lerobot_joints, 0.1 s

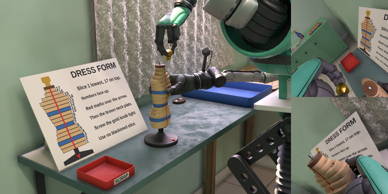R joints 20 34 -54 116 11 -14 106, 405 104 189, -2 99 -16, 100 2 0, 51, tips 15 14 124, 21 79 125, 3 80 126, -12 79 121, -27 78 109. L joints 131 27 -110 118 108 -110 164, 365 118 324, 0 -1 -100, -13 -99 1, 19, tips 15 -30 124, 23 -63 125, 6 -65 125, -10 -43 56, -22 -42 51. Torso joints 281. Camera -295 1054 496, 60 -75 -27, -78 -62 -2
{"right_j1.pos": 20.4, "right_j2.pos": 34.2, "right_j3.pos": -54.2, "right_j4.pos": 116.4, "right_j5.pos": 11.1, "right_j6.pos": -14.3, "right_j7.pos": 105.7, "right_grip.pos": 53, "right_thumb_x.pos": 15.4, "right_thumb_y.pos": 13.8, "right_thumb_z.pos": 124.4, "right_index_x.pos": 21.0, "right_index_y.pos": 79.4, "right_index_z.pos": 125.4, "right_middle_x.pos": 3.3, "right_middle_y.pos": 80.0, "right_middle_z.pos": 125.5, "right_ring_x.pos": -12.2, "right_ring_y.pos": 79.2, "right_ring_z.pos": 121.4, "right_little_x.pos": -27.3, "right_little_y.pos": 78.0, "right_little_z.pos": 108.9, "left_j1.pos": 131.1, "left_j2.pos": 27.1, "left_j3.pos": -109.9, "left_j4.pos": 117.8, "left_j5.pos": 107.9, "left_j6.pos": -109.8, "left_j7.pos": 163.5, "left_grip.pos": 20, "left_thumb_x.pos": 15.0, "left_thumb_y.pos": -29.6, "left_thumb_z.pos": 124.3, "left_index_x.pos": 23.4, "left_index_y.pos": -62.6, "left_index_z.pos": 125.4, "left_middle_x.pos": 6.3, "left_middle_y.pos": -64.5, "left_middle_z.pos": 125.5, "left_ring_x.pos": -10.5, "left_ring_y.pos": -43.3, "left_ring_z.pos": 55.7, "left_little_x.pos": -21.8, "left_little_y.pos": -41.9, "left_little_z.pos": 50.6, "t1.pos": 280.7}

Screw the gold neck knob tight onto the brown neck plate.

{"right_j1.pos": 20.3, "right_j2.pos": 34.3, "right_j3.pos": -54.2, "right_j4.pos": 116.9, "right_j5.pos": 11.2, "right_j6.pos": -14.9, "right_j7.pos": 105.8, "right_grip.pos": 38, "right_thumb_x.pos": 15.7, "right_thumb_y.pos": 33.8, "right_thumb_z.pos": 121.3, "right_index_x.pos": 20.2, "right_index_y.pos": 68.0, "right_index_z.pos": 124.1, "right_middle_x.pos": 3.8, "right_middle_y.pos": 73.0, "right_middle_z.pos": 124.3, "right_ring_x.pos": -12.2, "right_ring_y.pos": 76.8, "right_ring_z.pos": 121.7, "right_little_x.pos": -27.3, "right_little_y.pos": 77.3, "right_little_z.pos": 109.0, "left_j1.pos": 134.2, "left_j2.pos": 21.4, "left_j3.pos": -113.4, "left_j4.pos": 112.8, "left_j5.pos": 110.4, "left_j6.pos": -106.2, "left_j7.pos": 161.4, "left_grip.pos": 4, "left_thumb_x.pos": 17.0, "left_thumb_y.pos": -49.0, "left_thumb_z.pos": 118.2, "left_index_x.pos": 22.0, "left_index_y.pos": -53.3, "left_index_z.pos": 122.5, "left_middle_x.pos": 5.5, "left_middle_y.pos": -55.6, "left_middle_z.pos": 122.2, "left_ring_x.pos": -10.2, "left_ring_y.pos": -42.8, "left_ring_z.pos": 55.9, "left_little_x.pos": -21.3, "left_little_y.pos": -41.9, "left_little_z.pos": 50.6, "t1.pos": 279.1}
